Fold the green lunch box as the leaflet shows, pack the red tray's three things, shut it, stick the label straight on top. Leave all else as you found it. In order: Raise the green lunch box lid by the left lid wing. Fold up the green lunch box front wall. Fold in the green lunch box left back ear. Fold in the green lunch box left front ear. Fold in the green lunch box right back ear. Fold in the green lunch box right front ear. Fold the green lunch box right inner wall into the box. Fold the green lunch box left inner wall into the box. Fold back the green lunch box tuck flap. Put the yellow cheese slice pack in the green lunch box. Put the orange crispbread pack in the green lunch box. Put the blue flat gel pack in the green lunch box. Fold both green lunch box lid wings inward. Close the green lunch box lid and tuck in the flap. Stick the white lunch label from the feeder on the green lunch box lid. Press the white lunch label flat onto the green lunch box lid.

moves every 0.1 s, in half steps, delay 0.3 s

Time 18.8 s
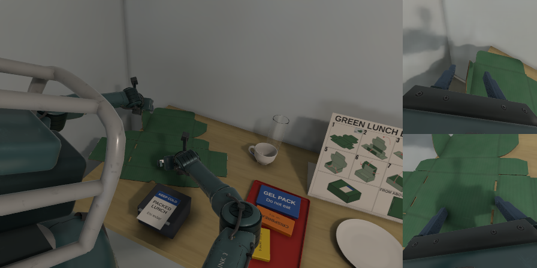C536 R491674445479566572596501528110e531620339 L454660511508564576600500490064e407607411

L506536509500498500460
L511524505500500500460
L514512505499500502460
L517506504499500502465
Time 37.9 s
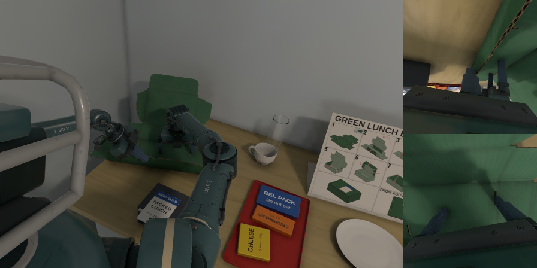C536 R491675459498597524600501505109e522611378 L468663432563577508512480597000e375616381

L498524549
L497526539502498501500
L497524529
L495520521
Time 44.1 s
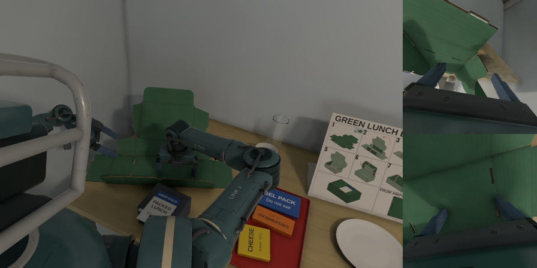C536 R494675430500598518600500500109e545605366 L438665450574566517477501597104e360623376

hold
hold
Le502520497
L503502502e507538493
Le512540493
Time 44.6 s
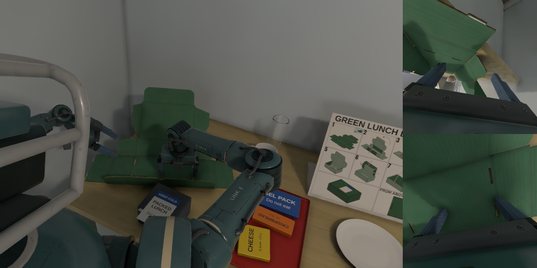C536 R495675430500598519600500500109e545606366 L438665450574566517477500597104e360623376

Le514538493
Re501504498 L502502504502500501500e517538492
Le522538493
Le524536492
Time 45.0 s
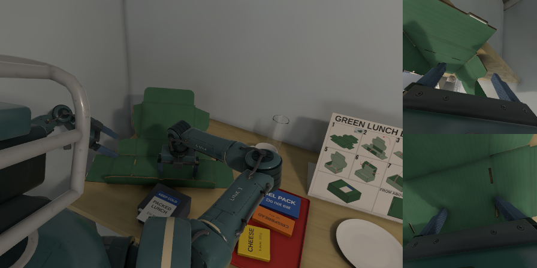C536 R495675430500598519600500500109e545606366 L438665450574566517477501597104e361629375

Le523530494
L504502505e528528495
Le533528494
Le534526492
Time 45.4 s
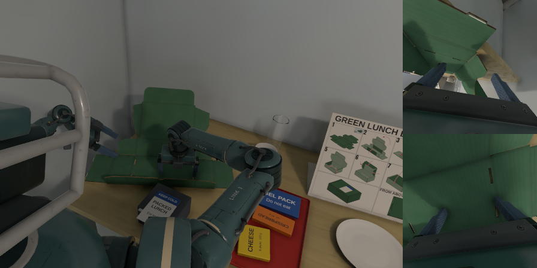C536 R495675430500598519600500500109e545605366 L438665450574566517477500597104e367639373

L502502504e532522492
Le519514496
hold
hold
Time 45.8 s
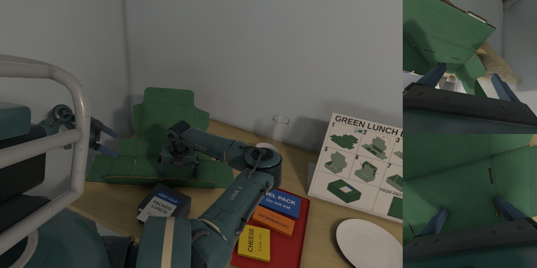C536 R495675430500598519600500500109e545605366 L438665450574565517477500597104e373643372

hold
L524516511502494494506
L543528515502492489500
L536524479500502493500
L518510437499514497500
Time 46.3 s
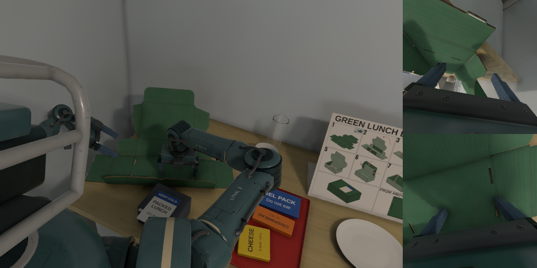C536 R495675430500598519600500500109e545605366 L438665450574565518476500597104e376646371

L522504425501522496500
L541508429500528493500
L570504458501526484500
L584502487500522478500
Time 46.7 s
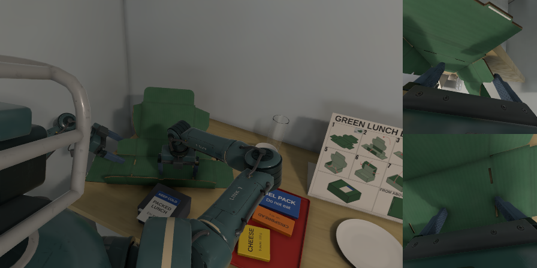C536 R495675430500598519600500499110e545605366 L444668445577561518478500598110e375651368

L568502503498514484500
L542502506
hold
L506504506500502500500
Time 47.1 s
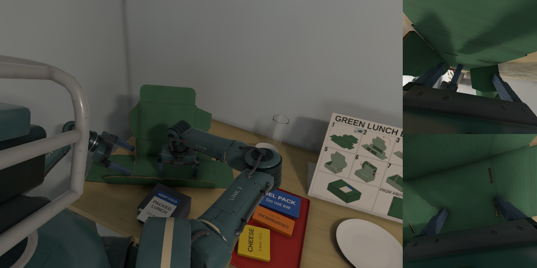C536 R495675430500598519600500499110e545605366 L456669435585552504495500600110e380654366

hold
L502502504
hold
L494502501499498502500e499506494
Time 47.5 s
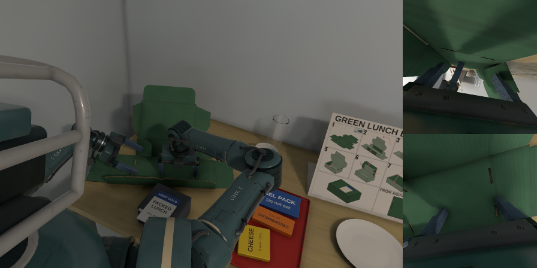C536 R495675430500598519600500499110e545605366 L461669436587550502498500600110e384652367

L447504496499488512500e462522481
L399506489497480522500e419530469
L392504485498480518500e416526467
L415504483499484509500
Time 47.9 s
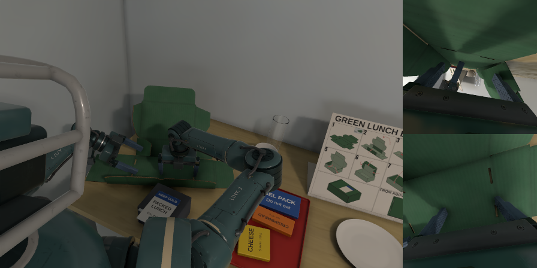C536 R495675430500598519600500499110e545605366 L459668435586551503496500600110e381654365

L424504484498486506500
L430504479497486505500
L452504450499486502500
L482504423500484500500e458540430
